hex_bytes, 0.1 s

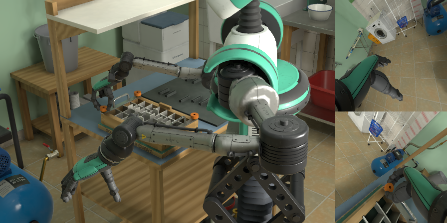R -277 936 1828, 0 100 -1, -95 0 32, 23, tips 15 27 125, 24 65 125, 6 65 125, -9 41 57, -21 40 53. L -200 764 1030, 0 100 0, 98 0 -22, 96, tips 15 12 123, 21 -106 124, 4 -106 125, -13 -107 122, -28 -104 102. Base. Camera 1833, -1 47 88, 100 3 0

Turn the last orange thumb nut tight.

80080080080E808ACBEA18008008008008008008008008008008008007FE8067F4800800800800800800000800800800800800800800800800800800800800800800800800800
